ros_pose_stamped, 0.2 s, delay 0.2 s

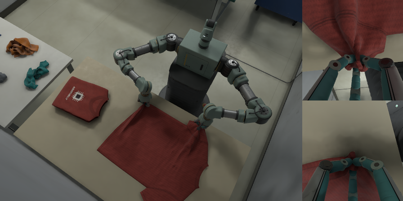R 434 -199 42, 0 0 -100, -47 88 0, 3, tips 0 -9 143, 8 4 143, -9 6 143. L 389 232 63, 0 0 -100, 34 -94 0, 13, tips 0 22 145, 8 7 147, -8 7 146. Base. Camera 1041 162 1506, -39 -20 -90, -50 87 2
right_pose: {position: {x: 0.4338, y: -0.1994, z: 0.0422}, orientation: {x: 0.240, y: -0.971, z: 0.000, w: 0.001}}
right_gripper: {position: 0.0032}
right_thumb: {thumb_x: 0.0000, thumb_y: -0.0093, thumb_z: 0.1430}
right_index: {index_x: 0.0078, index_y: 0.0038, index_z: 0.1429}
right_middle: {middle_x: -0.0089, middle_y: 0.0062, middle_z: 0.1432}
left_pose: {position: {x: 0.3890, y: 0.2320, z: 0.0627}, orientation: {x: -0.985, y: -0.174, z: 0.001, w: 0.001}}
left_gripper: {position: 0.0128}
left_thumb: {thumb_x: 0.0000, thumb_y: 0.0224, thumb_z: 0.1446}
left_index: {index_x: 0.0081, index_y: 0.0066, index_z: 0.1465}
left_middle: {middle_x: -0.0077, middle_y: 0.0068, middle_z: 0.1464}
base: {forward: 0.0000, left: 0.0000, turn_left: 0.000}

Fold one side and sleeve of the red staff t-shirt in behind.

right_pose: {position: {x: 0.4154, y: -0.1995, z: 0.0503}, orientation: {x: 0.240, y: -0.971, z: 0.000, w: 0.002}}
right_gripper: {position: 0.0110}
right_thumb: {thumb_x: 0.0000, thumb_y: 0.0067, thumb_z: 0.1335}
right_index: {index_x: -0.0144, index_y: -0.0081, index_z: 0.1258}
right_middle: {middle_x: 0.0146, middle_y: -0.0081, middle_z: 0.1253}
left_pose: {position: {x: 0.3753, y: 0.2339, z: 0.0755}, orientation: {x: -0.985, y: -0.174, z: 0.002, w: 0.002}}
left_gripper: {position: 0.0307}
left_thumb: {thumb_x: 0.0000, thumb_y: 0.0036, thumb_z: 0.1351}
left_index: {index_x: -0.0289, index_y: 0.0166, index_z: 0.1180}
left_middle: {middle_x: 0.0292, middle_y: 0.0169, middle_z: 0.1181}
